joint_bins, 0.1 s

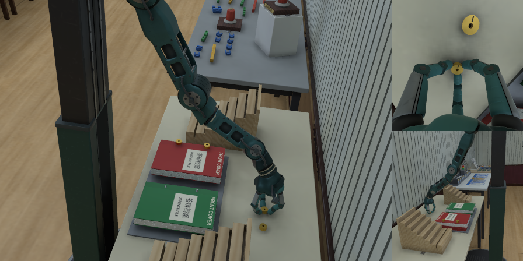R joints 2 21 36 -28 -20 -142, 500 -31 756, 0 0 -100, -96 28 0, 24, tips 0 -21 152, 17 10 152, -17 10 152. Torso joints 832. Base. Camera 394 -1266 1900, -10 82 -57, 99 16 6

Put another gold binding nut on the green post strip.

128 128 127 128 128 128 11 128 130 128 127 127 128 128 128 128 128 128 128 128
